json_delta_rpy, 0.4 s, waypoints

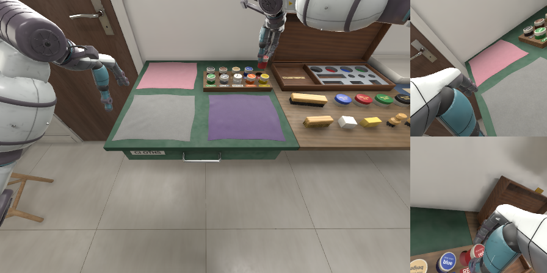R 952 -248 914, -2 0 -100, 80 -61 -1, 29, tips 21 28 153, 30 75 155, 6 78 155. L 698 321 896, 0 0 -100, -100 0 0, 119, tips 21 13 152, 30 -130 154, 6 -130 154. Base. Camera 253 1 1221, 62 1 -79, 2 -100 0

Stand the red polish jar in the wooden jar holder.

{"right": {"position": {"x": 5.9, "y": -5.9, "z": -32.7}, "rotation": {"roll": -0.1, "pitch": -0.5, "yaw": 0.0}, "grip": 0.12, "thumb": {"thumb_x": 1.3, "thumb_y": 15.9, "thumb_z": -3.2}, "index": {"index_x": 0.0, "index_y": -8.8, "index_z": -2.6}, "middle": {"middle_x": -0.2, "middle_y": -5.3, "middle_z": -2.0}}, "left": {"position": {"x": -0.2, "y": 0.1, "z": -0.1}, "rotation": {"roll": 0.0, "pitch": 0.1, "yaw": 0.0}}}
